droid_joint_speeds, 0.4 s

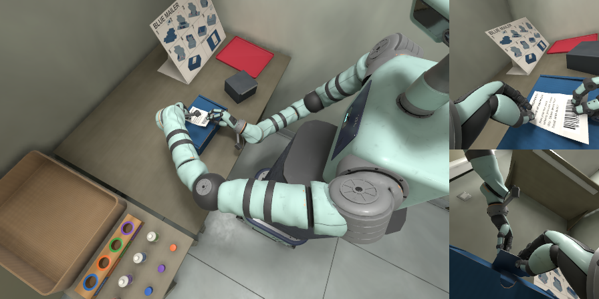R joints 24 10 -54 79 -77 -65 144, 518 5 850, 90 24 -36, 41 -18 90, 0, tips 12 34 104, 18 41 105, 4 45 105. L joints 68 32 -64 60 108 -50 10, 597 40 855, -23 -30 -93, -79 61 0, 3, tips 13 -32 104, 18 -47 105, 3 -47 105. Torso joints 262. Base. Camera 272 418 1574, 16 -40 -91, -89 -46 5

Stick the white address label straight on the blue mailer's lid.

[-0.03, -0.07, 0.03, -0.03, 0.00, -0.07, -0.03, 1.00, 0.000, 0.000, 0.000, 0.000, 0.000, 0.000, 0.000, 0.000, 0.000, -0.01, -0.13, -0.01, -0.12, -0.05, 0.05, -0.03, 0.96, 0.000, 0.000, 0.000, 0.000, 0.000, 0.000, 0.000, 0.000, 0.000, 0.000, 0.000, 0.000, 0.000]
